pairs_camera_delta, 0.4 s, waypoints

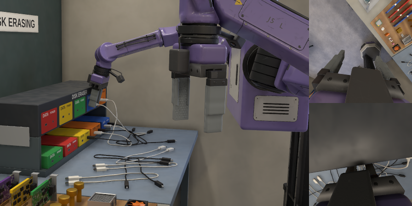R -246 1 1678, -27 94 20, 19 -15 97, 28. L 69 26 687, -2 99 16, -43 -15 89, 94. Base. Camera 1292, 2 -99 -16

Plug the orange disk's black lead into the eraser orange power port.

R: position x=+6 y=-15 z=-2 rotation rx=+0.0 ry=+0.5 rz=+0.1 | L: position x=+1 y=+0 z=+0 | base forward=+0 left=+0 turn_left=+0.0
